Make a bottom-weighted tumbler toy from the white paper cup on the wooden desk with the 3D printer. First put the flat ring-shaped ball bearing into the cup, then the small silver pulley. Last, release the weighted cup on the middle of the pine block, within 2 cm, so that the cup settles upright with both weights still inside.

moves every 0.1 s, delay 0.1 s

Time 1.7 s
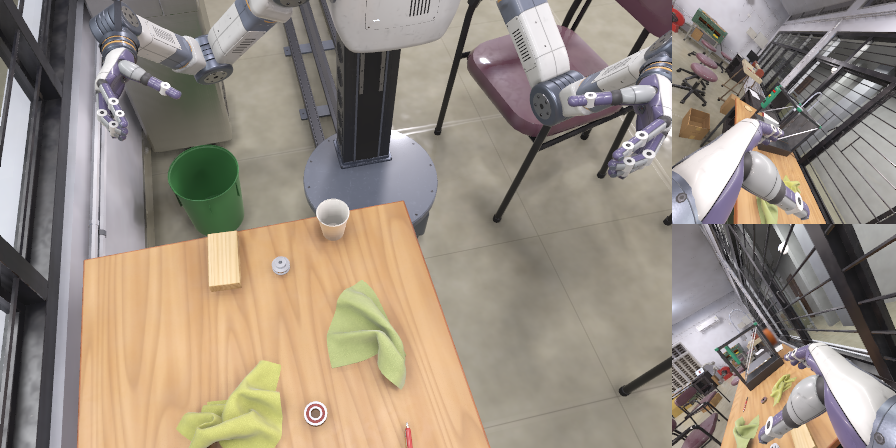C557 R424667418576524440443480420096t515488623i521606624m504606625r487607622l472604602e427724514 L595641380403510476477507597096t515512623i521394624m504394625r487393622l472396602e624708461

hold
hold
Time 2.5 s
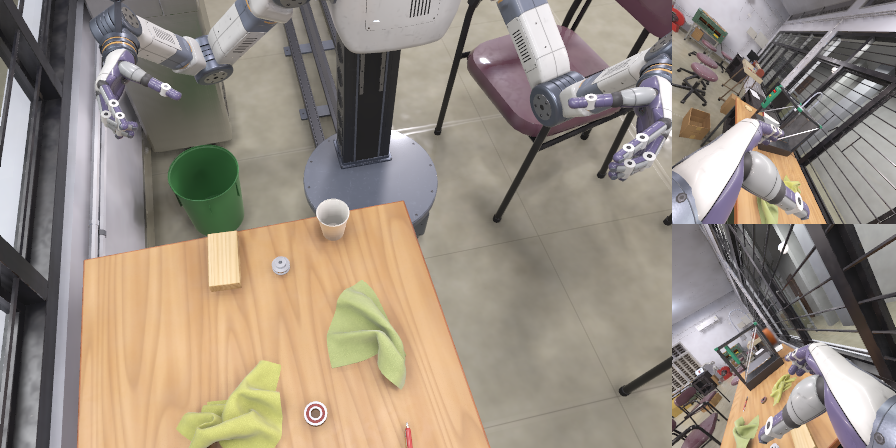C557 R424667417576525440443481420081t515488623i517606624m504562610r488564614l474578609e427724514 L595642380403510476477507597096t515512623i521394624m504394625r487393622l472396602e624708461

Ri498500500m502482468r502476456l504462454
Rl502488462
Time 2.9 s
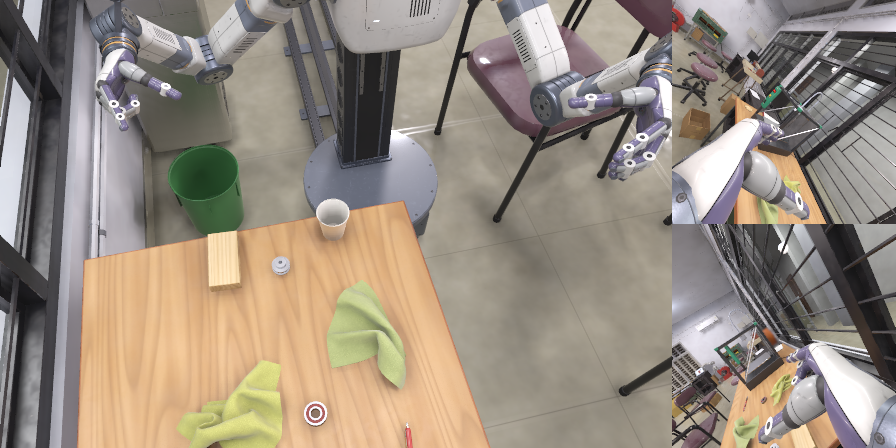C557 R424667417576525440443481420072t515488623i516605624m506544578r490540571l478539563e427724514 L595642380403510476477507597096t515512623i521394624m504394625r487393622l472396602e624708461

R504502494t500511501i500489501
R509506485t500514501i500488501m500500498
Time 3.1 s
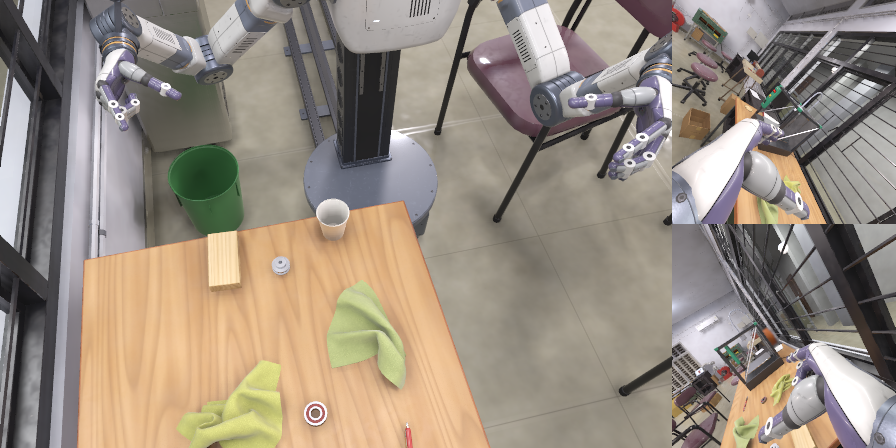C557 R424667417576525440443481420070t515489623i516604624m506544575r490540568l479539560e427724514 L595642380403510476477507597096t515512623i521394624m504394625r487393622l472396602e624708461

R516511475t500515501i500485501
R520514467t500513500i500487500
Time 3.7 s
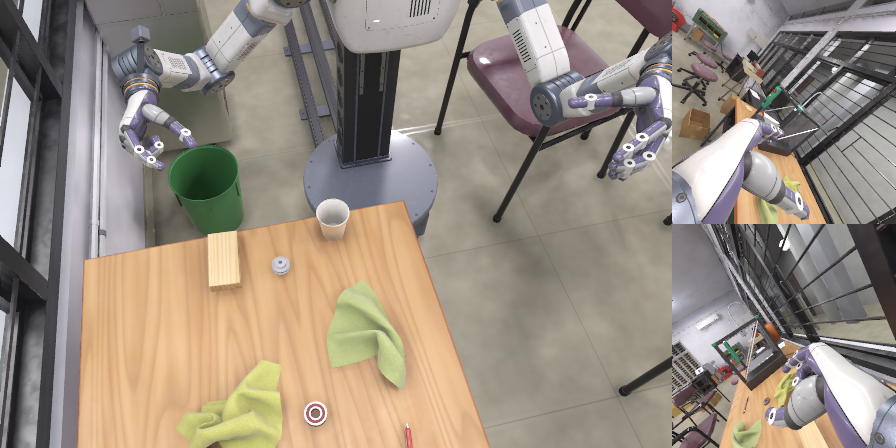C557 R436676397576525440443481420032t515514625i516578625m506544573r490540565l479539558e427725506 L595642380403510476477507597096t515512623i521394624m504394625r487393622l472396602e624708461

R529519455504502503500t500495500i500507500m500500501r500500501l500500501
R529520454506503505500i499508500
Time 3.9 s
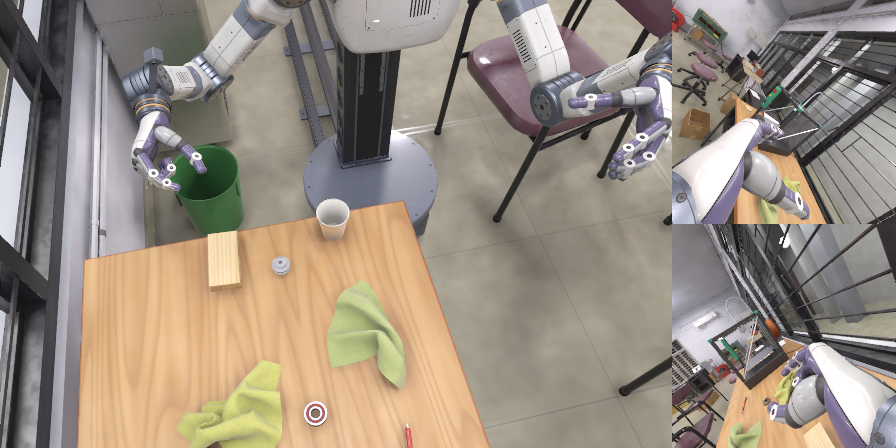C557 R442680387575527440443481420023t516520624i516572625m506544573r490540565l479540558e427725501 L595642380403510476477507597096t515512623i521394624m504394625r487393622l472396602e624708461

R529519455508503507500
R529520455509503507500r500500501l500500501
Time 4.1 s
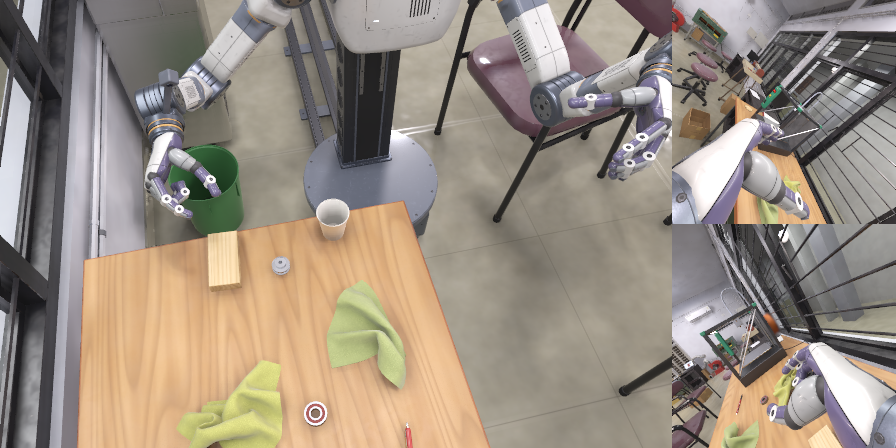C557 R448684378573533440442483420034t515513624i515581625m506544574r490540565l478539559e426724495 L595642380403510476477507597096t515512623i521394624m504394625r487393622l472396602e624708461

R529520455510504507500
R529521455510504508500
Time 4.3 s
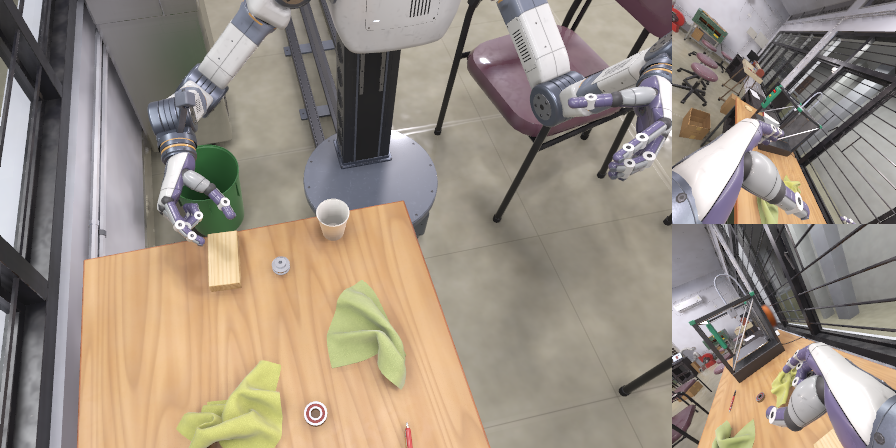C557 R453688369570540441442485420036t515511624i515583625m506544574r490540566l478539559e426723486 L595642380403510476477507597096t515512623i521394624m504394625r487393622l472396602e624708461

R529521455510504509500
R529521455510504509500
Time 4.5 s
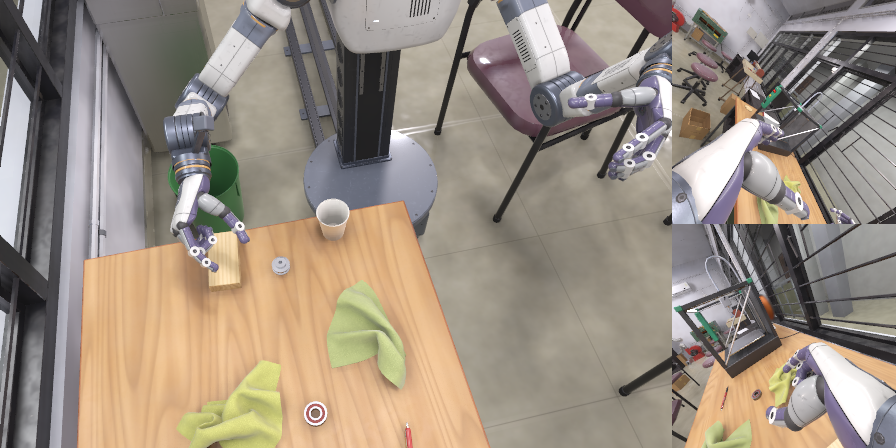C557 R459693359566548443441487420037t515511624i515583625m506544574r490540566l478539560e427721477 L595642380403510476477507597096t515512623i521394624m504394625r487393622l472396602e624708461

R529521455511504508500
R529523455511504509500
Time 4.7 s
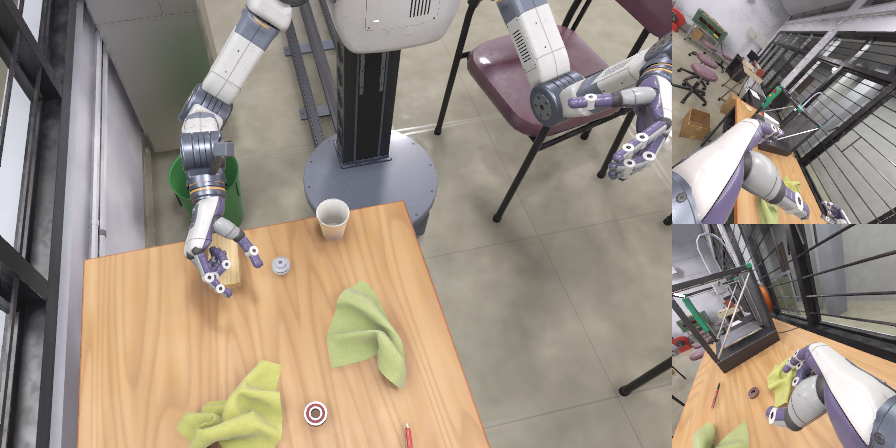C557 R466699348561558446439490421037t515511624i515583625m506544574r490540566l478539560e434719462 L595642380403510476477507597096t515512623i521394624m504394625r487393622l472396602e624708461

R529524456511504509500
R530525456511504509500
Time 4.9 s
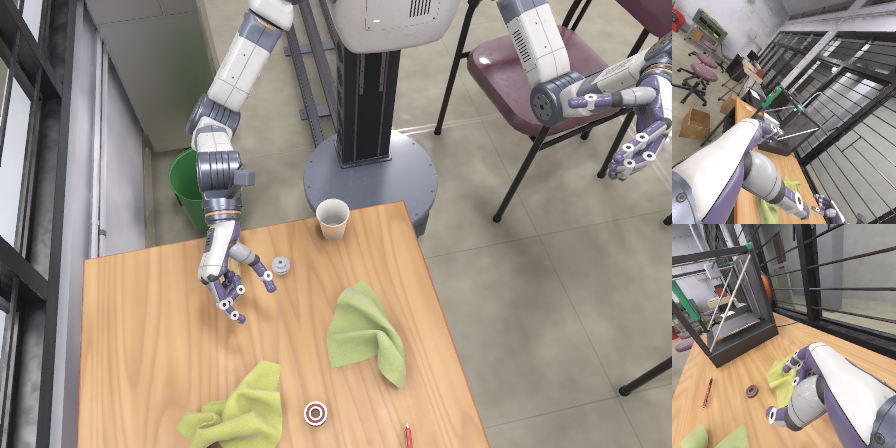C557 R472704339556566449438493422037t515511624i515583625m506544574r490540566l478539560e440717452 L595642380403510476477507597096t515512623i521394624m504394625r487393622l472396602e624708461

R529525457511504509500
R529527457510504509500
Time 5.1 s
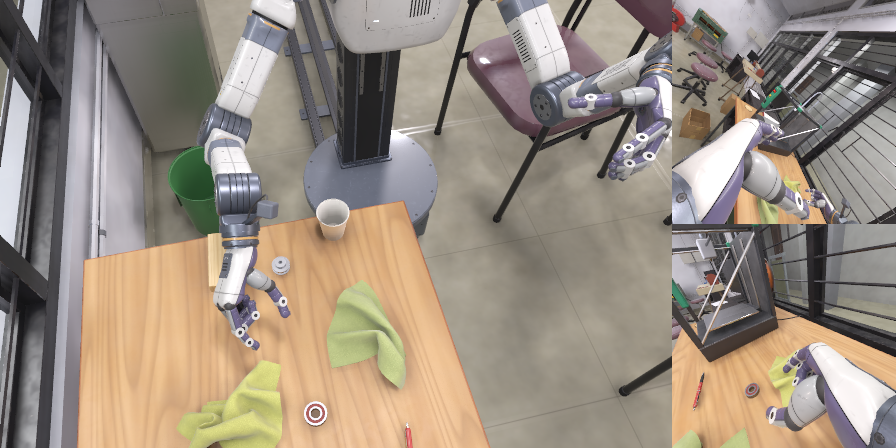C557 R477710330550573453436495423037t515511624i515583625m506544574r490540566l478539560e448713444 L595642380403510476477507597096t515512623i521394624m504394625r487393622l472396602e624708461

R528529460510504508500
R527532462510504508500
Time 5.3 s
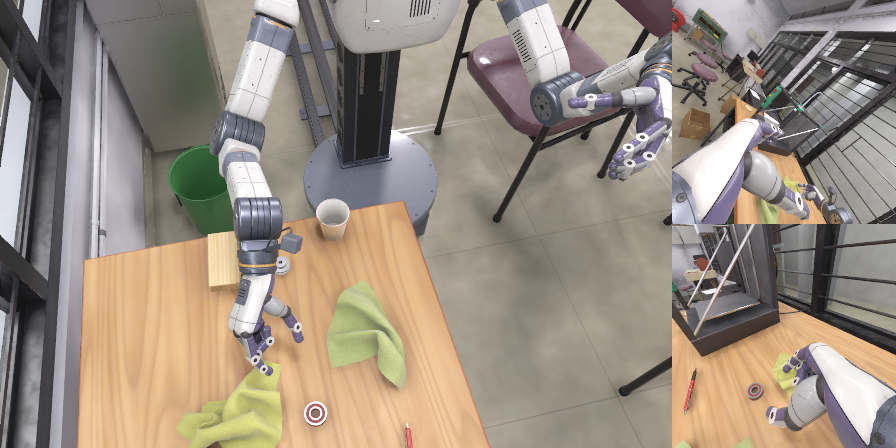C557 R481714323546577456435496424037t515511624i515583625m506544574r490540566l478539560e452712440 L595642380403510476477507597096t515512623i521394624m504394625r487393622l472396602e624708461

R523530468509504508500
R519529474509504508500
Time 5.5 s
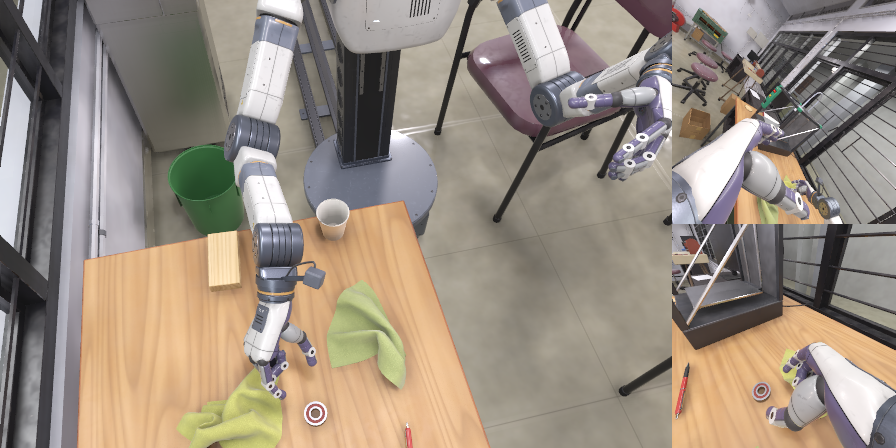C557 R487722314539584462433498426037t515511624i515583625m506544574r490540566l478539560e465704430 L595642380403510476477507597096t515512623i521394624m504394625r487393622l472396602e624708461

R514524482508503507500
R509519489508503506500
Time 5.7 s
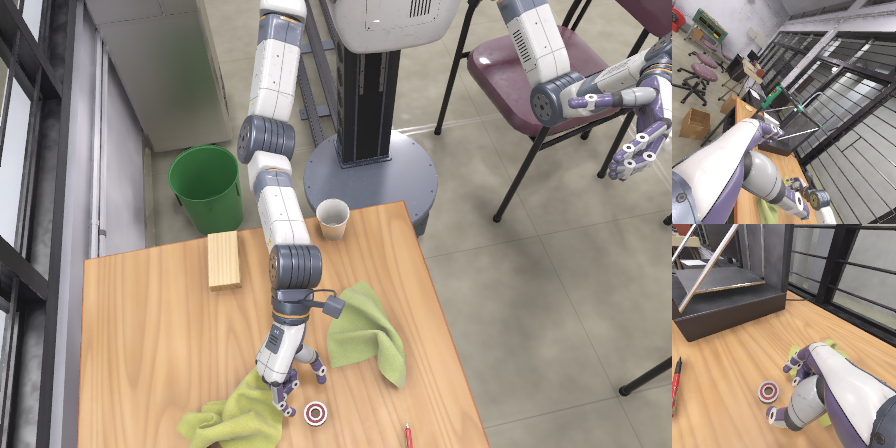C557 R490728310534588467432499427037t515511624i515583625m506544574r490540566l478539560e472699425 L595642380403510476477507597096t515512623i521394624m504394625r487393622l472396602e624708461

R505512495506502505500
R502505499
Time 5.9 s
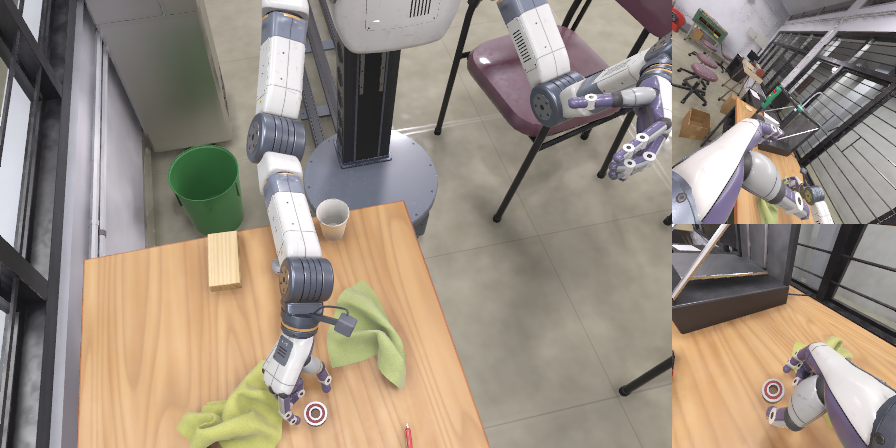C557 R491730309531590470430500428037t515511624i515583625m506544574r490540566l478539560e476695423 L595642380403510476477507597096t515512623i521394624m504394625r487393622l472396602e624708461

hold
hold
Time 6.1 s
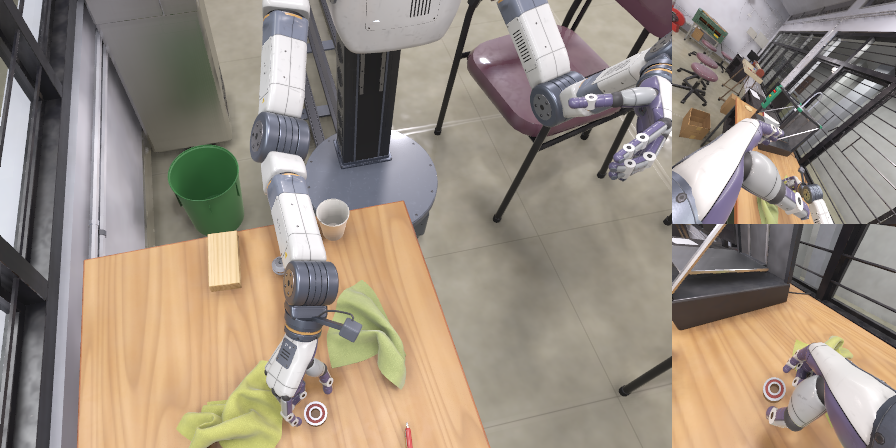C557 R491731309530591471430500428037t515511624i515583625m506544574r490540566l478539560e476695423 L595642380403510476477507597096t515512623i521394624m504394625r487393622l472396602e624708461

R500501499
R501506497
R502511495t500505500i500495500
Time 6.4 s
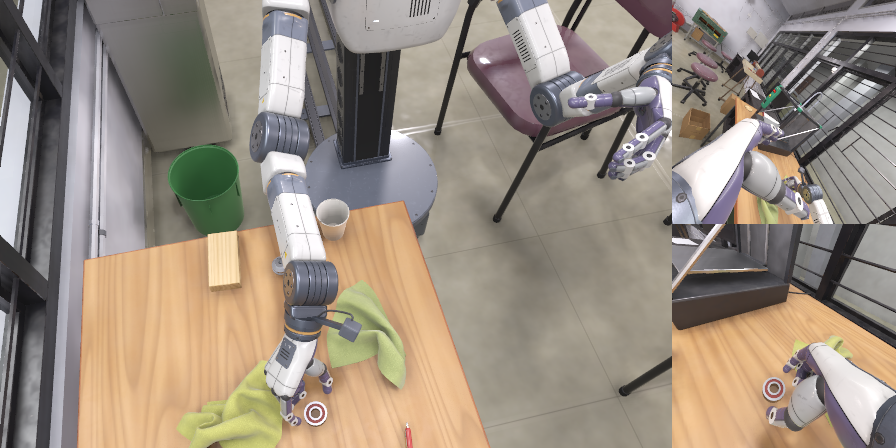C557 R491731309530591471430500428037t515511624i515583625m506544574r490540566l478539560e476694423 L595642380403510476477507597096t515512623i521394624m504394625r487393622l472396602e624708461

R503513495r500500499
R503510496r500499500
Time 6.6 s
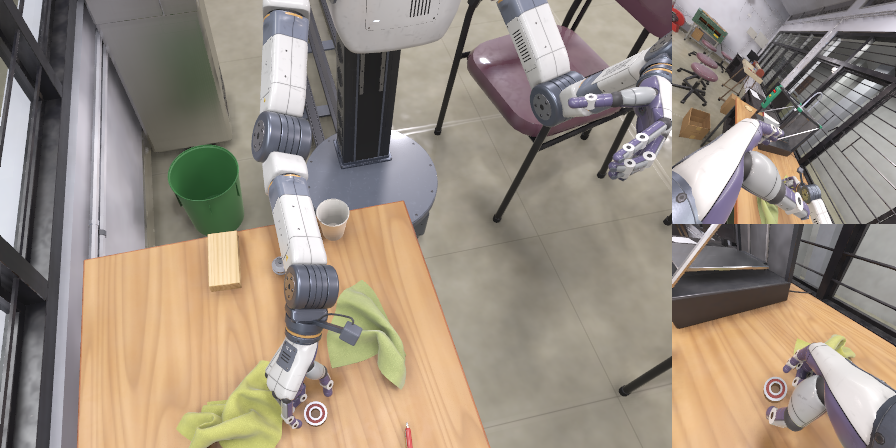C557 R491733308530591471430500428036t515512624i515582625m506544574r490540566l478539560e478693422 L595642380403510476477507597096t515512623i521394624m504394625r487393622l472396602e624708461

R502506498t500504500i500497500r500500499
Rt500508499i501492499m500500498r500500498l501500498
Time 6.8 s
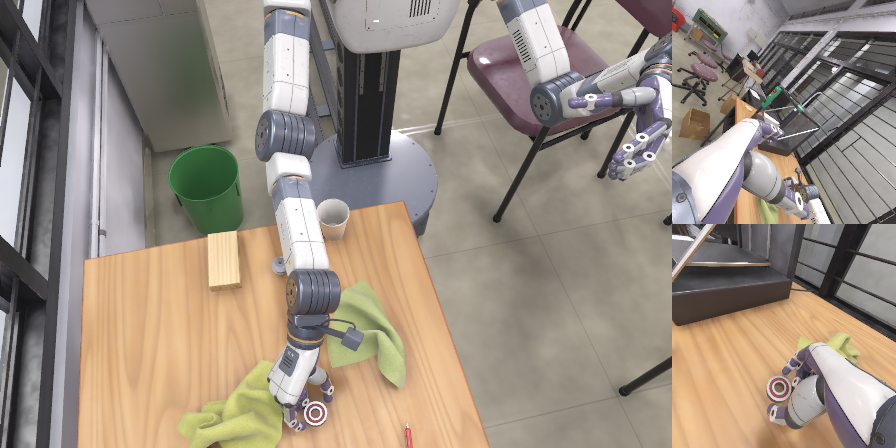C557 R492736307530591471430500428030t515515624i515578625m506544574r490540566l478539560e480692422 L595642380403510476477507597096t515512623i521394624m504394625r487393622l472396602e624708461

Rt500501500i500497500m500499500r500501500l501500500
Rt500503500i500496500m500500501r500500501
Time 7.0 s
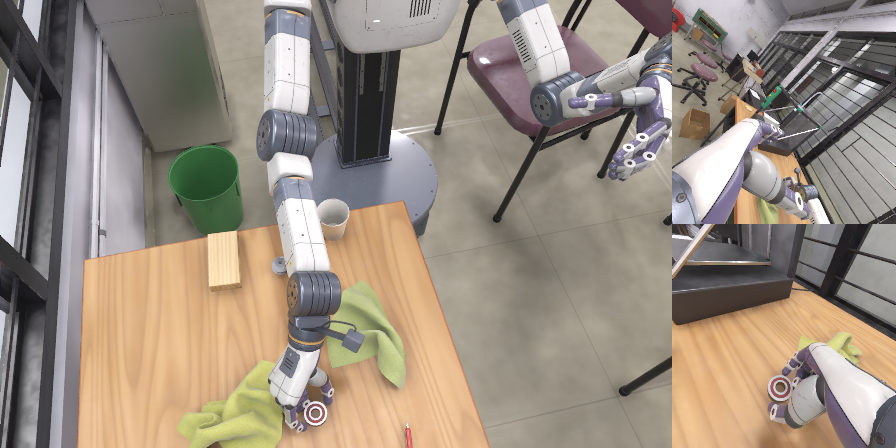C557 R492736307530591471430500428024t515520624i515574625m506544573r490540565l479540559e480691421 L595642380403510476477507597096t515512623i521394624m504394625r487393622l472396602e624708461

Rt500503501i500502501
Rt500504500
Rt500499500i499500500
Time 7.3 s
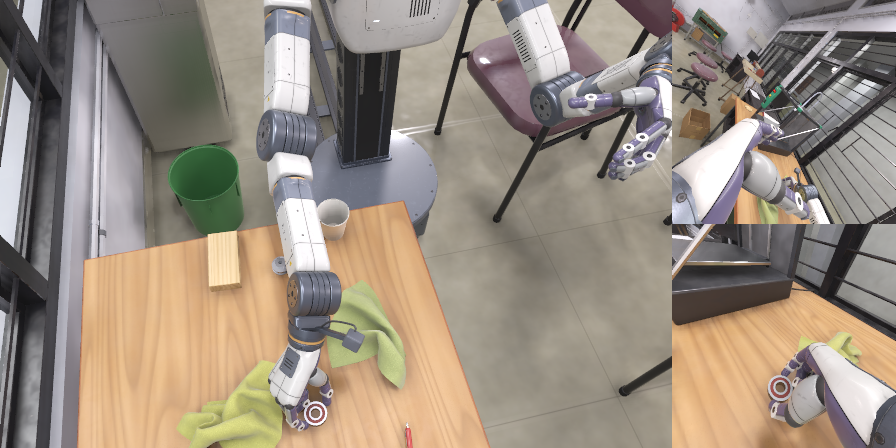C557 R492736307530591471430500428023t515520624i515574625m506543574r490540566l479539559e480691421 L595642380403510476477507597096t515512623i521394624m504394625r487393622l472396602e624708461

Rt500504499i500494499m500500499r500500499
Rt500509498i501488498m500500497r500500497l500500497
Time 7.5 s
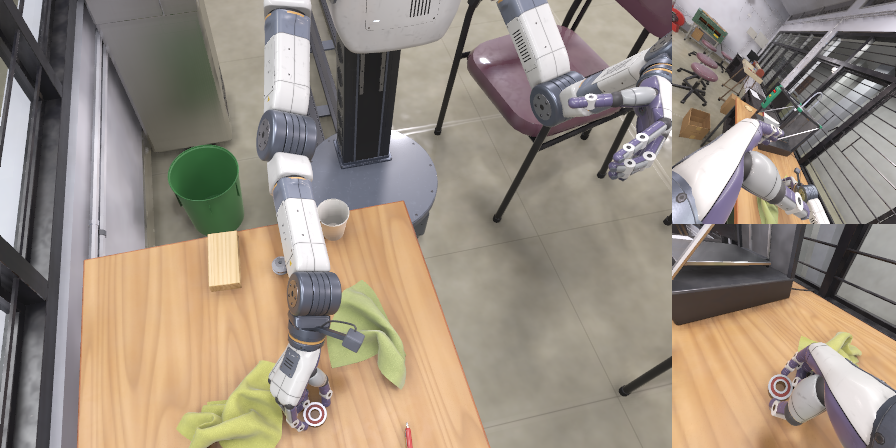C557 R492736307530591471430500428022t515522625i515575626m506544574r490540566l479539560e480691422 L595642380403510476477507597096t515512623i521394624m504394625r487393622l472396602e624708461

Rt501513497i502486497
Rm500500497r500500497
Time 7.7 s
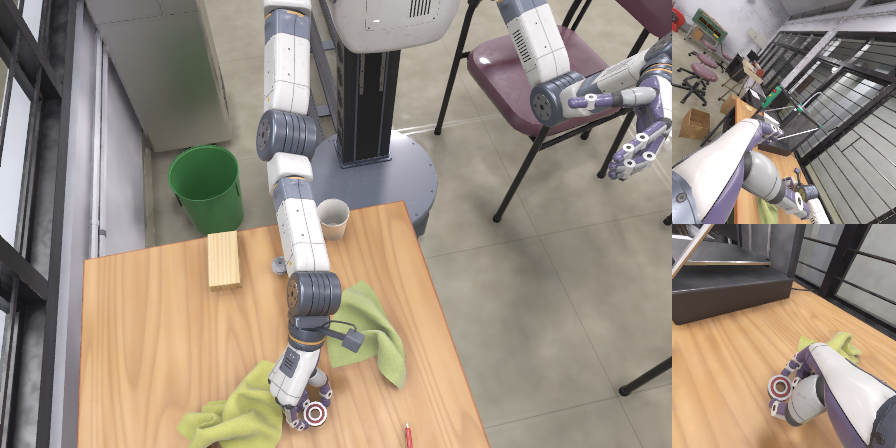C557 R492736307530591471430500428020t515522624i515572625m506544572r490540564l479540558e480691422 L595642380403510476477507597096t515512623i521394624m504394625r487393622l472396602e624708461

Rt501513498m500500497r500500497l501500498
Rm500500497l501501498
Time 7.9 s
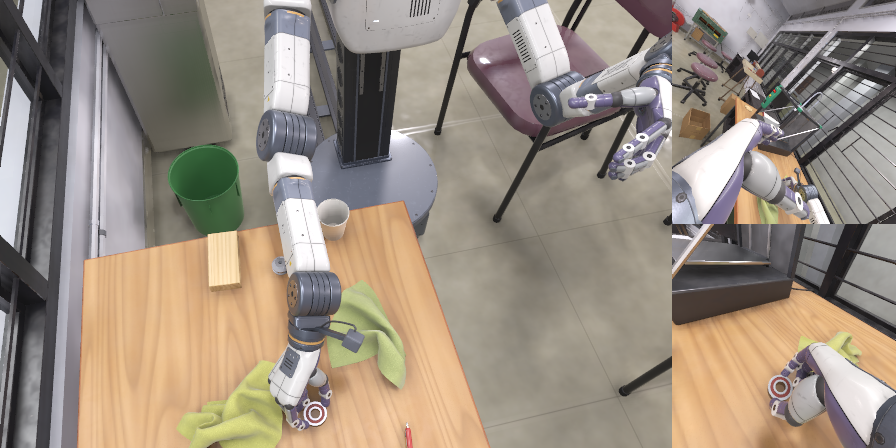C557 R492736307530591471430500428020t515523624i515572625m506544571r490540563l479540557e480692422 L595642380403510476477507597096t515512623i521394624m504394625r487393622l472396602e624708461

Rm500500497r500500497l501501498
R500498500m500500497r500500497l500500498
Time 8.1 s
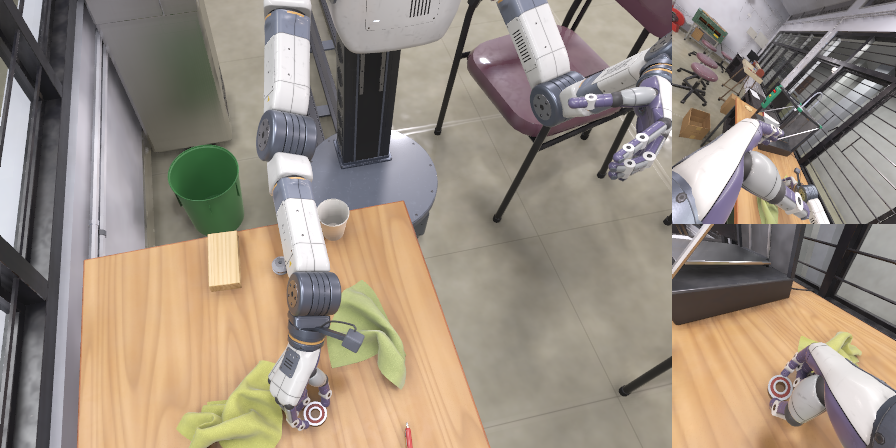C557 R492736307530591471430500428020t515523624i515572625m506544569r490540561l479540556e480691422 L595642380403510476477507597096t515512623i521394624m504394625r487393622l472396602e624708461

R500489501
R500478503m500500497r500501497l500500498
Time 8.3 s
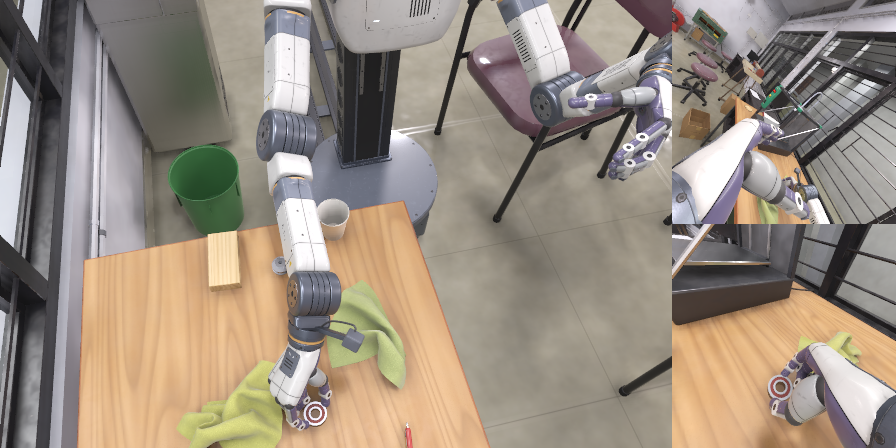C557 R492735307530591471430500428020t515523624i515572625m506544567r490540559l479540554e479692422 L595642380403510476477507597096t515512623i521394624m504394625r487393622l472396602e624708461

R501467508
R501462515500499500500
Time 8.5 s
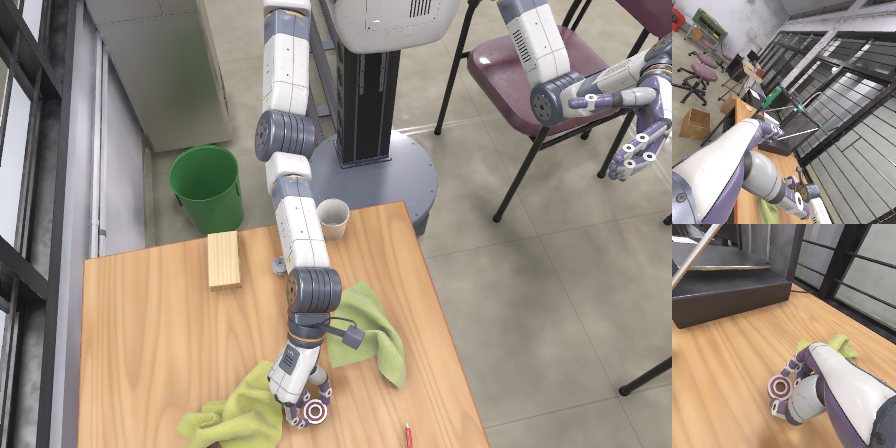C557 R492732308530591471430500428020t515523624i515572625m506544566r490540558l479540553e479692422 L595642379403510476477507597096t515512623i521394624m504394625r487393622l472396602e624708461

R502460526500498500500i501488498m500501498r499501499l500501499
R502462534500498500500e475518511
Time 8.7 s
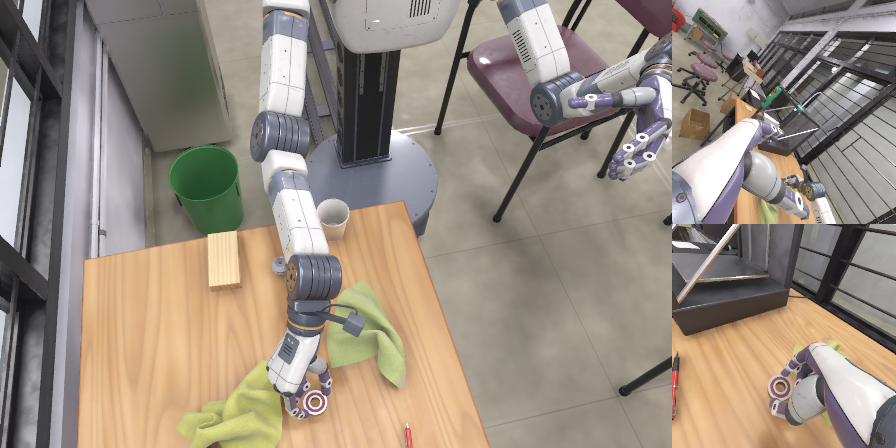C557 R493722312530591471431500428020t515523624i515572625m506544565r490541557l479540552e474696424 L595642380403510476477507597096t515512623i521394624m504394625r487393622l472396602e624708461

R503467542501498500500
R503471546501498500500r500502499l500501499
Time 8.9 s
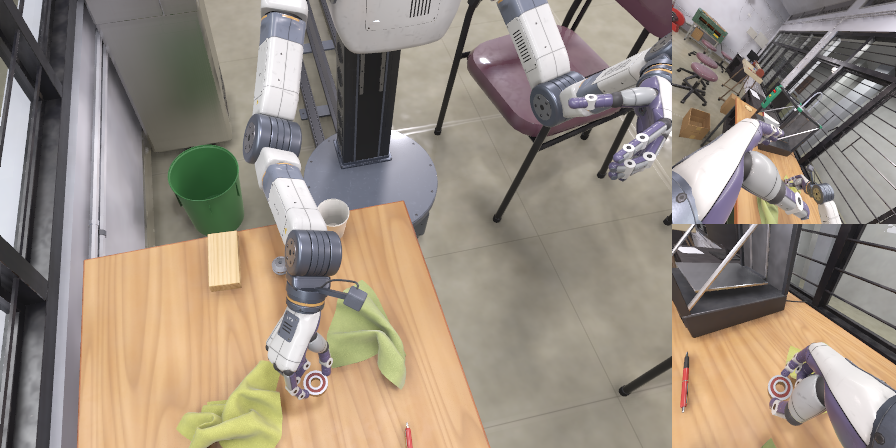C557 R493714319530591471431499427020t515523624i515572625m506545563r490541557l478541552e468700427 L595642380403510476477507597096t515512623i521394624m504394625r487393622l472396602e624708461

R504477549501498500500
R504481551500498500500
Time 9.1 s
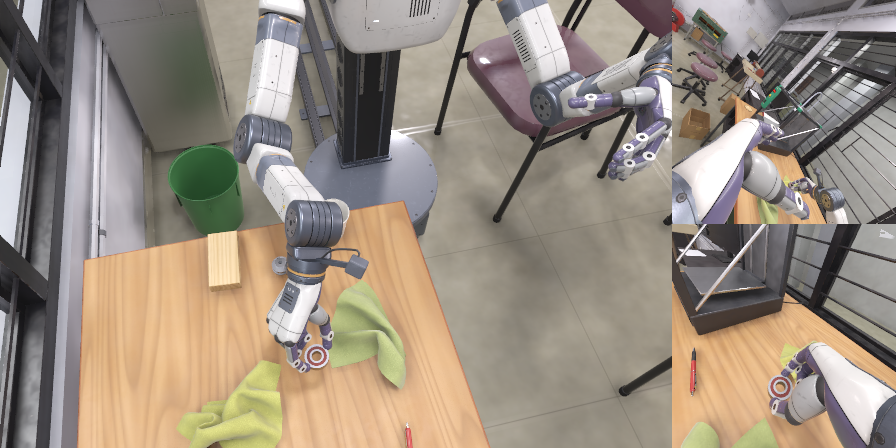C557 R494709329531591471432499426020t515523624i515572625m506545563r490542556l478542551e464705430 L595642380403510476477507597096t515512623i521394624m504394625r487393622l472396602e624708461

R504486553501497500500
R504489554501497499500
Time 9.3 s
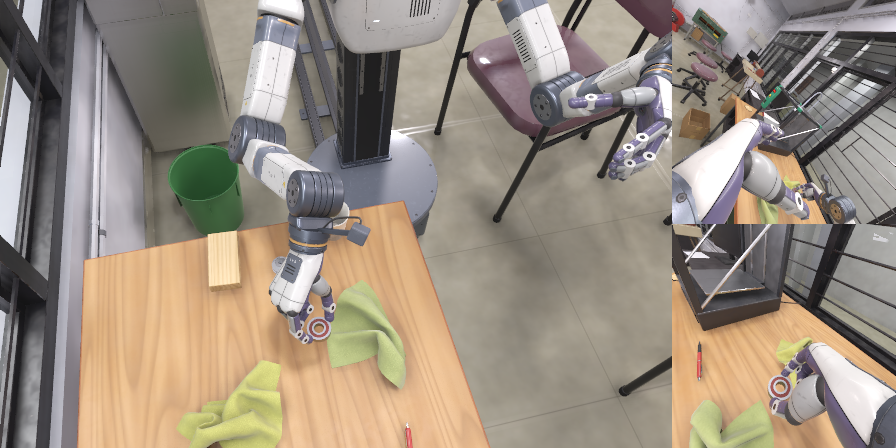C557 R495706337531591471433499426020t515523624i515572625m506545563r490543556l478542551e463707432 L595642380403510476477507597096t515512623i521394624m504394625r487393622l472396602e624708461

R504492554e484515517
R504495554501498500500
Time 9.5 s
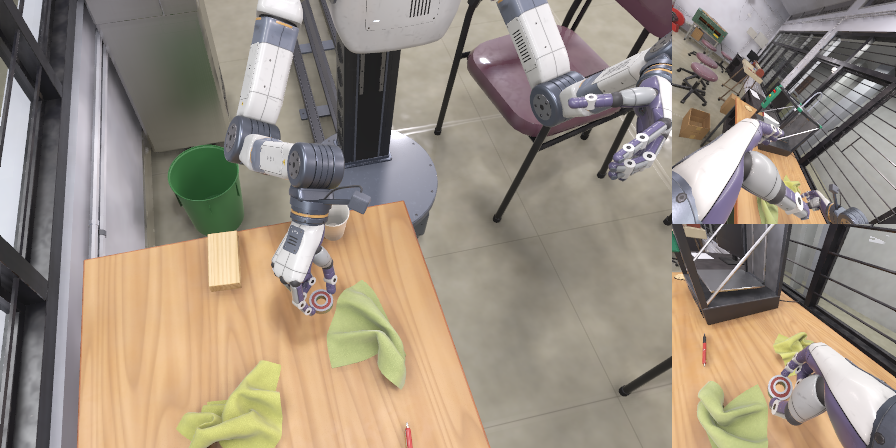C557 R496703348532591472435499424020t515523624i515572625m506545563r490543556l478542551e460711436 L595642380403510476477507597096t515512623i521394624m504394625r487393622l472396602e624708461

R504499554501497500500
R504502555501497500500
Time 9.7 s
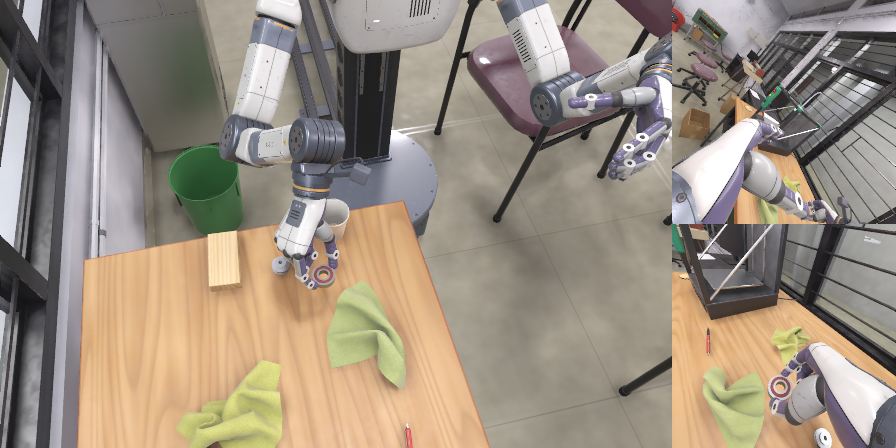C557 R497702362532591472436499423020t515523624i515572625m506545563r490543556l478542551e455715442 L595642380403510476477507597096t515512623i521394624m504394625r487393622l472396602e624708461

R504505555
R504508554501498500500
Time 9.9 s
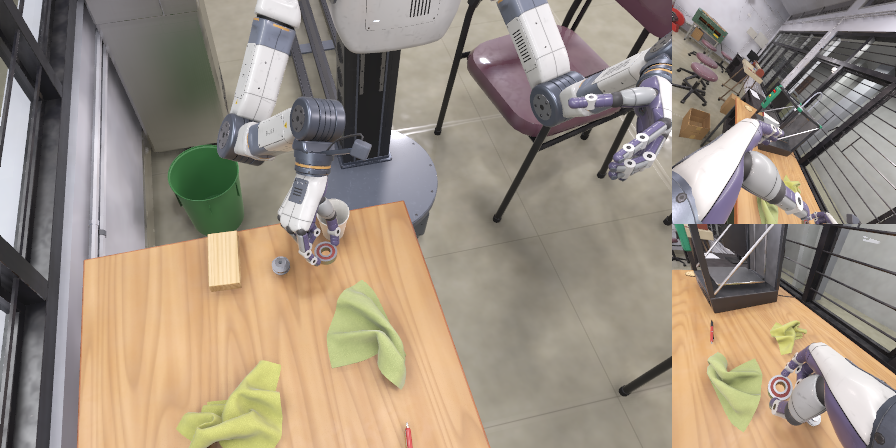C557 R498702370533590473437499422020t515523624i515572625m506545563r490543556l478542551e454717444 L595642380403510476477507597096t515512623i521394624m504394625r487393622l472396602e624708461

R504513551501498500500
R504518547501498500500e483512525
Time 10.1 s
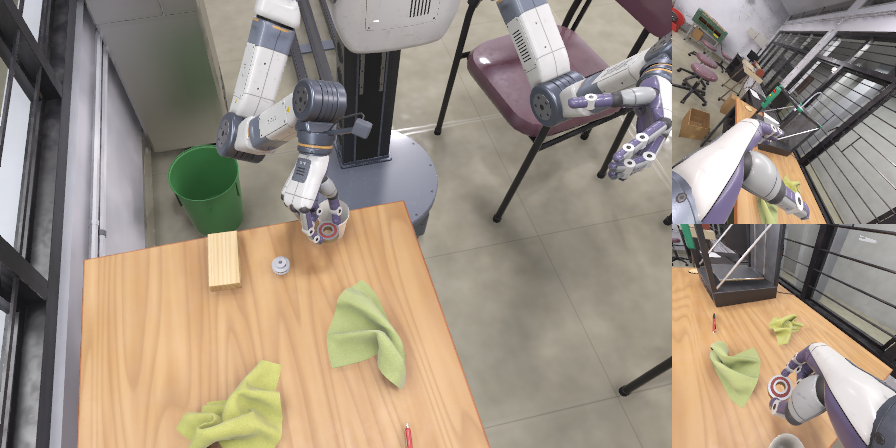C557 R499704382533590473438499422020t515523624i515572625m506545563r490543556l478542551e453721449 L595642380403510476477507597096t515512623i521394624m504394625r487393622l472396602e624708461

R503521537501498500500e480508524
R502523527
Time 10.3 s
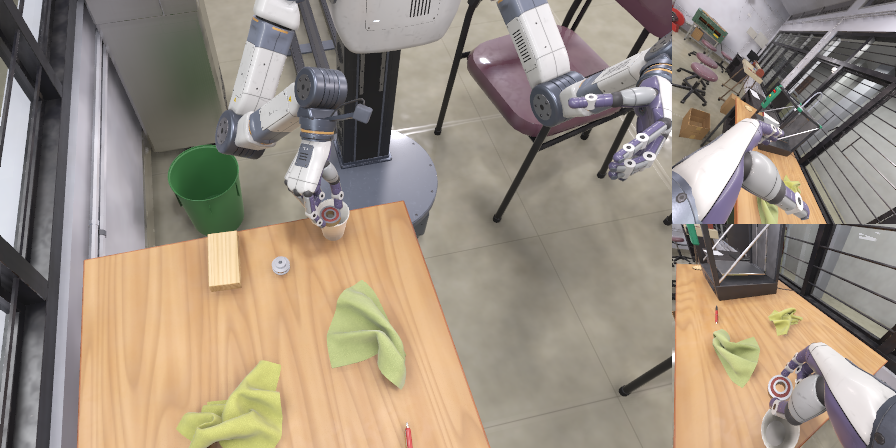C557 R500708393533591473439499421020t515523624i515572625m506545563r490543556l478542551e448724456 L595642380403510476477507597096t515512623i521394624m504394625r487393622l472396602e624708461

R501521516501499500500
R501516508
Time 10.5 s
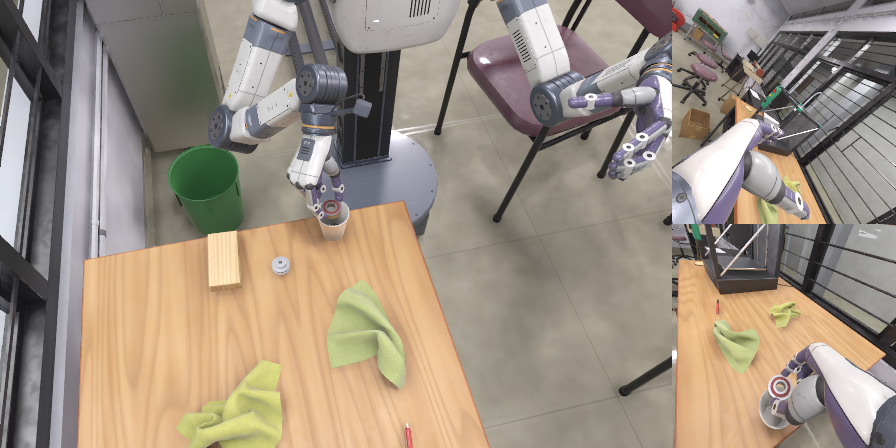C557 R500711397533591474439500420020t515523624i515572625m506545563r490543556l478542551e447725459 L595641380403510476477507597096t515512623i521394624m504394625r487393622l472396602e624708461

R500509502
hold
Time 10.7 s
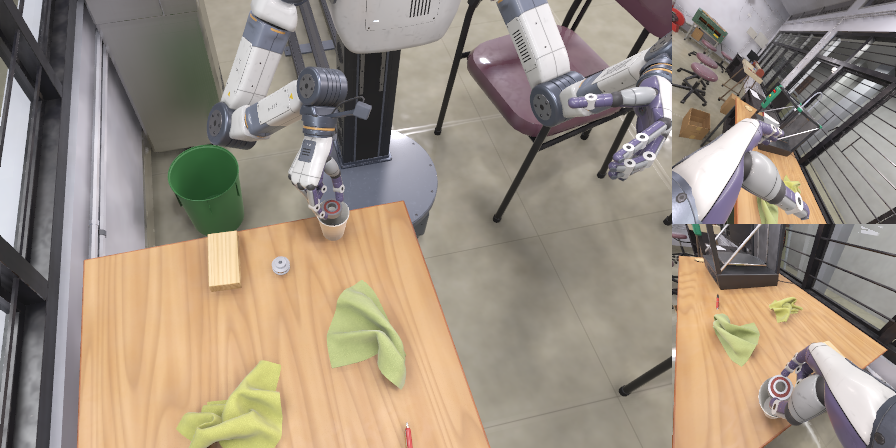C557 R501715399533591474440500420020t515523624i515572625m506545563r490543556l478542551e445727463 L595642380403510476477507597096t515512623i521394624m504394625r487393622l472396602e624708461

hold
R500500500
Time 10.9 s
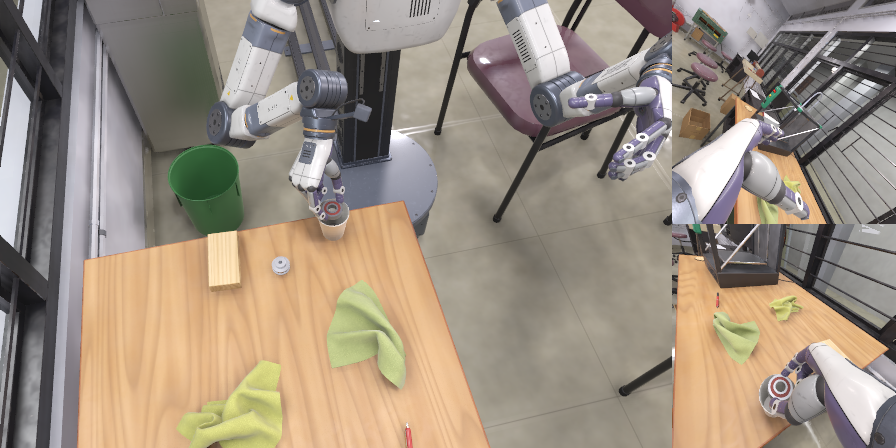C557 R501716399533591475440500420020t515523624i515572625m506545563r490543556l478542551e445727463 L595642380403510476477507597096t515512623i521394624m504394625r487393622l472396602e624708461

Rt502512497
R500502500
R500503500t502509498i501490498
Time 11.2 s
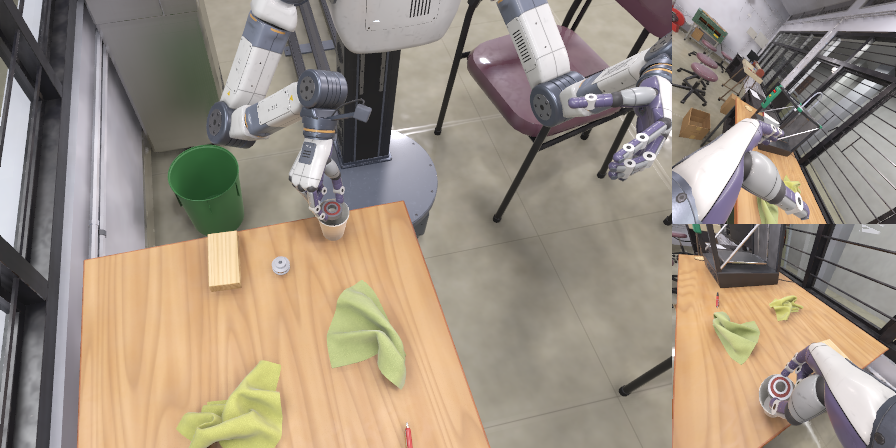C557 R501716399533591475440500420020t515523624i515572625m506545563r490543556l478542551e445727463 L595642380403510476477507597096t515512623i521394624m504394625r487393622l472396602e624708461

R500503500t500503500i500497500
Rt499499500i500501500
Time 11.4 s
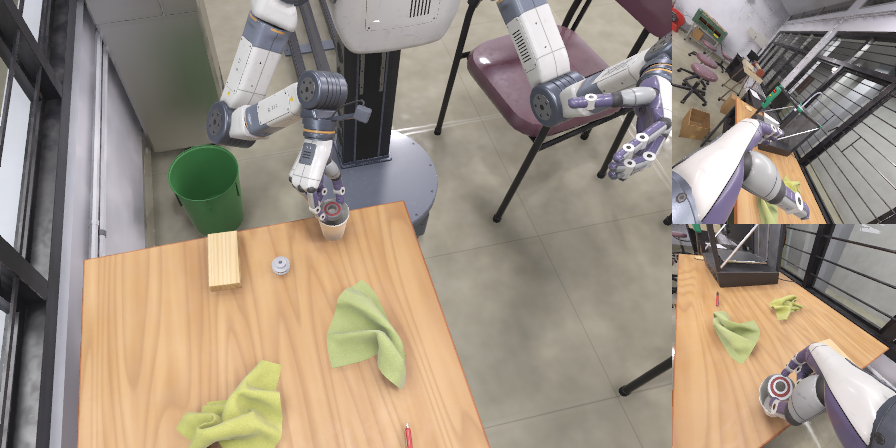C557 R501717399533591475440500420020t516523624i515572625m506545563r490543556l478542551e445727464 L595642380403510476477507597096t515512623i521394624m504394625r487393622l472396602e624708461

Rt499497500i500503500
Rt499495500i500505500
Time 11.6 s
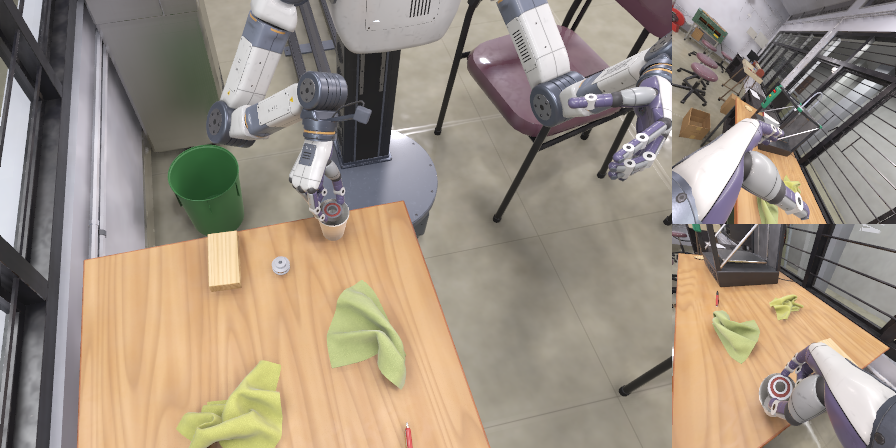C557 R501717399533591475440500420022t516522625i515573626m506545563r490543556l478542551e445728464 L595642380403510476477507597096t515512623i521394624m504394625r487393622l472396602e624708461

Rt499493500i500506500m500499505r500498504l501498502
Rt500495500i500503500m500500506r500499503l500499503
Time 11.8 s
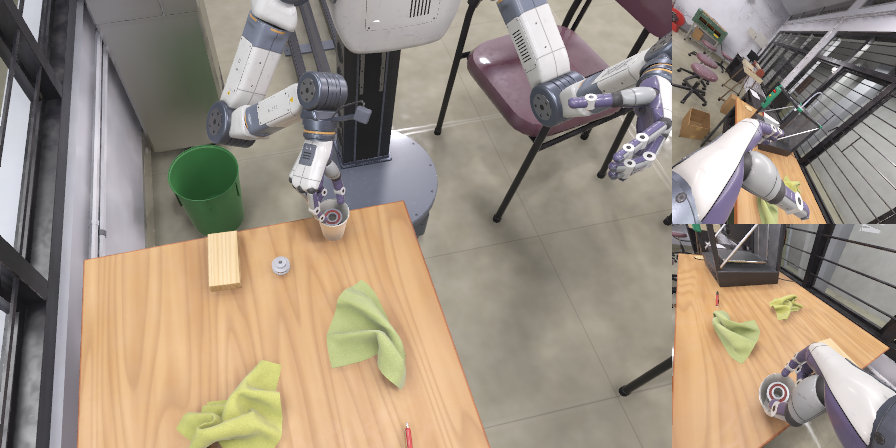C557 R501717399533591475440500420025t515520624i515575625m506545563r490543556l478542551e445728464 L595642380403510476477507597096t515512623i521394624m504394625r487393622l472396602e624708461

Rt500498500m500500506r500498507l500499504
Ri500499500m500500506r500500504l500499503
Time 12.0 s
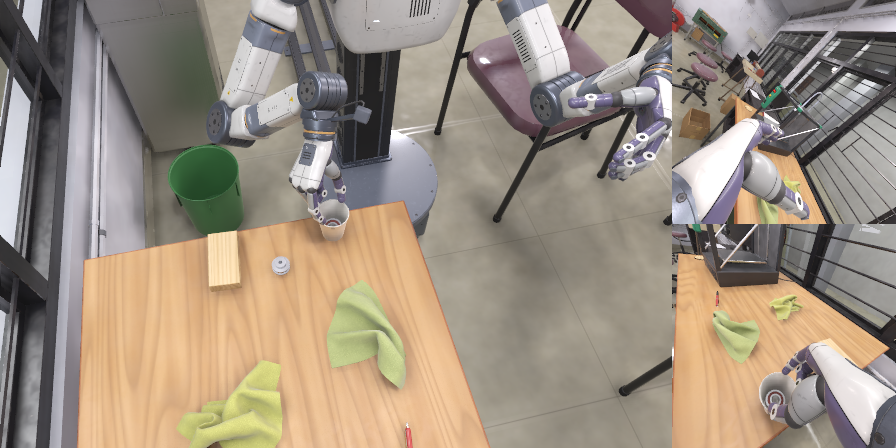C557 R501717399533591475440500420031t515516625i515579626m506544567r490542558l478541553e445727464 L595642380403510476477507597096t515512623i521394624m504394625r487393622l472396602e624708461

Rm500499505r500499503l501498504
Rr500500502
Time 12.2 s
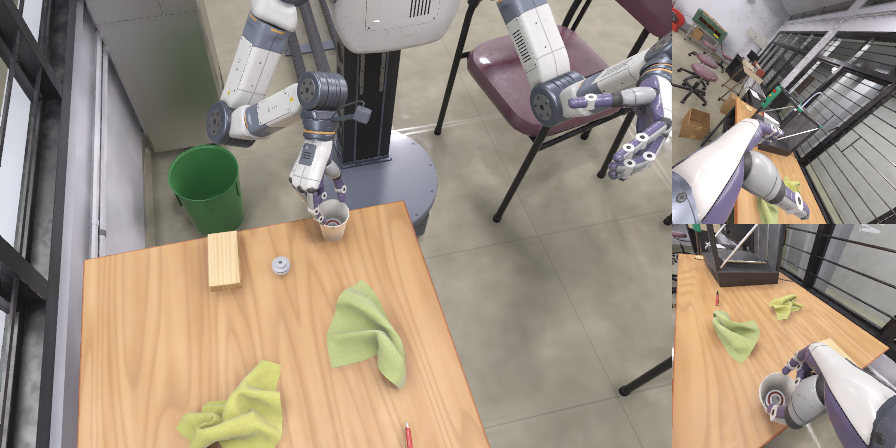C557 R501717399533591475440500420031t515515625i515579625m506544570r490541562l478540555e445727464 L595642380403510476477507597096t515512623i521394624m504394625r487393622l472396602e624708461

Rm500500502r500500502l501499503
Rr500500502
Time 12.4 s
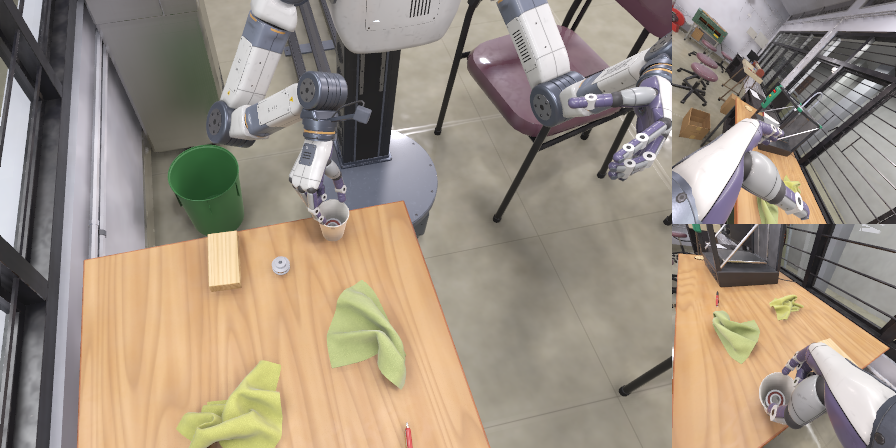C557 R501717399533591475440500420030t515516625i515578626m506543574r490541564l479539558e445727464 L595642380403510476477507597096t515512623i521394624m504394625r487393622l472396602e624708461

R499499500t500497500i500503500r500500502
R493494496500501500500l500500501
R484488492501502501500
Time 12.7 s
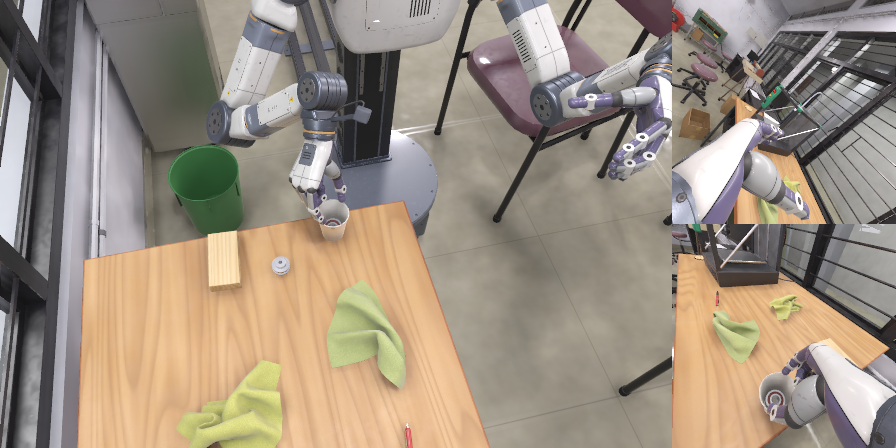C557 R500717399533591475440500420032t515514625i515579626m506544574r490541565l479539559e445727464 L595642380403510476477507597096t515512623i521394624m504394625r487393622l472396602e624708461

R473488486501504501500
R465491481501506501500
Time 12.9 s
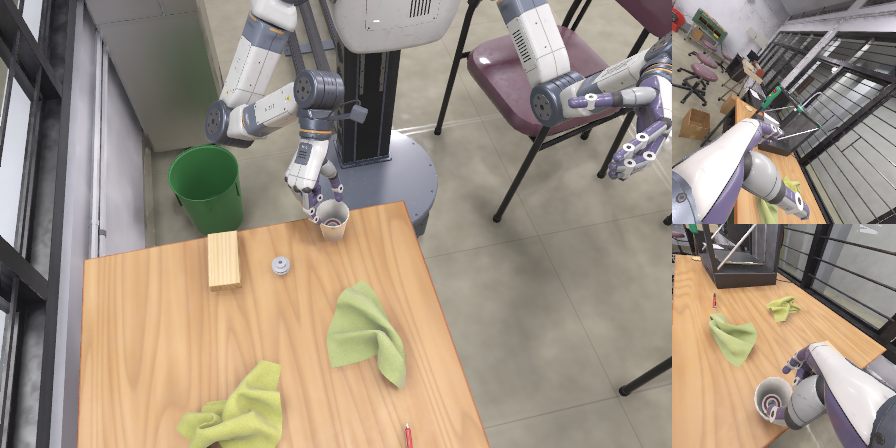C557 R498715398533591475439500421034t515513625i515581625m506544574r490541566l479539559e444726463 L595642380403510476477507597096t515512623i521394624m504394625r487393622l472396602e624708461

R458496477501507501500e479489503
R455501476501507501500r500499500
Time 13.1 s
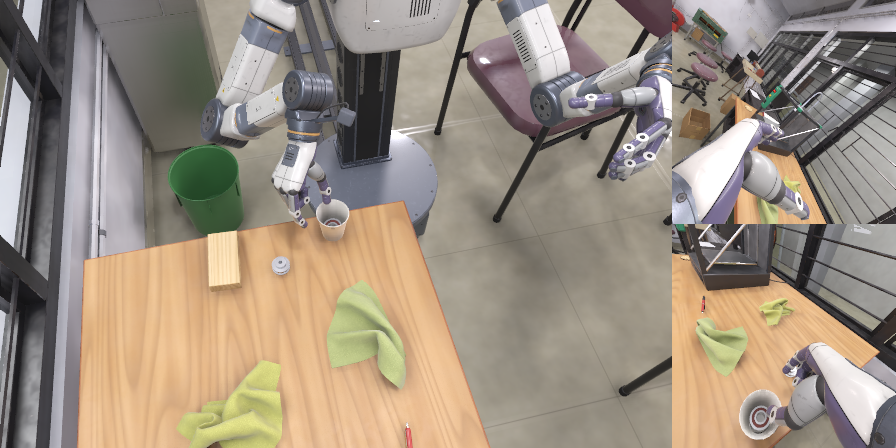C557 R490713394531591474436500424034t515513625i515581625m506544574r490541566l479539559e441724462 L595642380403510476477507597096t515512623i521394624m504394625r487393622l472396602e624708461

R458513475501507502500
R468524477501508502500
